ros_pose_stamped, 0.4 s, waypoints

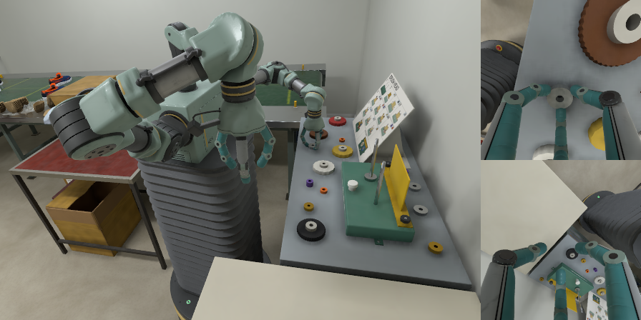R 380 -357 404, 0 0 -100, -34 94 0, 52, tips 0 -34 146, 30 17 146, -29 17 146. L 376 416 15, 0 1 -100, 46 89 1, 37, tips 0 26 146, 23 -13 147, -23 -13 146. Base. Camera 590 -799 736, -38 75 -54, 92 39 -10
right_pose: {position: {x: 0.3798, y: -0.3567, z: 0.4039}, orientation: {x: 0.174, y: -0.985, z: 0.000, w: 0.001}}
right_gripper: {position: 0.0515}
right_thumb: {thumb_x: 0.0000, thumb_y: -0.0338, thumb_z: 0.1464}
right_index: {index_x: 0.0296, index_y: 0.0168, index_z: 0.1463}
right_middle: {middle_x: -0.0290, middle_y: 0.0166, middle_z: 0.1463}
left_pose: {position: {x: 0.3756, y: 0.4156, z: 0.0152}, orientation: {x: -0.239, y: -0.971, z: -0.003, w: 0.000}}
left_gripper: {position: 0.0367}
left_thumb: {thumb_x: 0.0000, thumb_y: 0.0257, thumb_z: 0.1464}
left_index: {index_x: 0.0232, index_y: -0.0132, index_z: 0.1467}
left_middle: {middle_x: -0.0232, middle_y: -0.0132, middle_z: 0.1463}
base: {forward: 0.0000, left: 0.0000, turn_left: 0.000}

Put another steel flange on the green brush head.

right_pose: {position: {x: 0.3803, y: -0.3574, z: 0.4035}, orientation: {x: 0.179, y: -0.984, z: 0.001, w: 0.001}}
right_gripper: {position: 0.0514}
right_thumb: {thumb_x: 0.0000, thumb_y: -0.0322, thumb_z: 0.1466}
right_index: {index_x: 0.0293, index_y: 0.0164, index_z: 0.1463}
right_middle: {middle_x: -0.0293, middle_y: 0.0166, middle_z: 0.1463}
left_pose: {position: {x: 0.3756, y: 0.4156, z: 0.0212}, orientation: {x: -0.234, y: -0.972, z: 0.003, w: 0.000}}
left_gripper: {position: 0.0206}
left_thumb: {thumb_x: 0.0000, thumb_y: 0.0188, thumb_z: 0.1442}
left_index: {index_x: 0.0158, index_y: -0.0093, index_z: 0.1434}
left_middle: {middle_x: -0.0157, middle_y: -0.0092, middle_z: 0.1431}
base: {forward: 0.0005, left: 0.0002, turn_left: 0.001}
